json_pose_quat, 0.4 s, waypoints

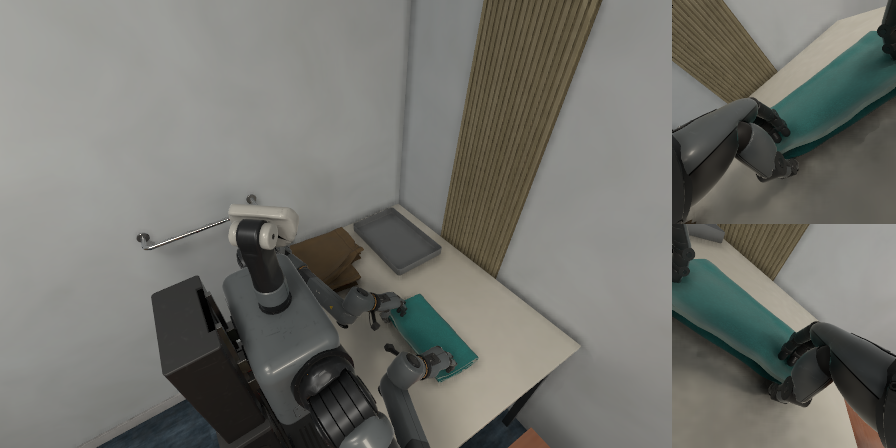R 436 -135 22, 20 0 -98, 98 -2 20, 39, tips 17 19 123, 26 74 124, 6 75 124, -15 74 121. L 446 79 22, 19 -2 -98, -98 3 -19, 37, tips 17 -20 123, 26 -73 125, 6 -73 125, -15 -73 121. Base. Camera -6 -427 1034, 34 69 -64, 86 -50 -8
{"right": {"position": [0.436, -0.135, 0.022], "rotation": [0.070, 0.712, 0.695, 0.071], "gripper": 0.039, "thumb": [0.017, 0.019, 0.123], "index": [0.026, 0.074, 0.124], "middle": [0.006, 0.075, 0.124], "ring": [-0.015, 0.074, 0.121]}, "left": {"position": [0.446, 0.079, 0.022], "rotation": [0.061, -0.691, 0.717, -0.076], "gripper": 0.037, "thumb": [0.017, -0.020, 0.123], "index": [0.026, -0.073, 0.125], "middle": [0.006, -0.073, 0.125], "ring": [-0.015, -0.073, 0.121]}, "base": [0.000, 0.000, 0.000]}

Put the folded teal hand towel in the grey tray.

{"right": {"position": [0.441, -0.135, 0.021], "rotation": [0.088, 0.710, 0.693, 0.088], "gripper": 0.029, "thumb": [0.017, 0.023, 0.123], "index": [0.026, 0.068, 0.124], "middle": [0.006, 0.068, 0.124], "ring": [-0.015, 0.066, 0.121]}, "left": {"position": [0.451, 0.080, 0.021], "rotation": [0.079, -0.689, 0.715, -0.094], "gripper": 0.024, "thumb": [0.017, -0.025, 0.123], "index": [0.026, -0.065, 0.125], "middle": [0.006, -0.064, 0.125], "ring": [-0.014, -0.063, 0.121]}}
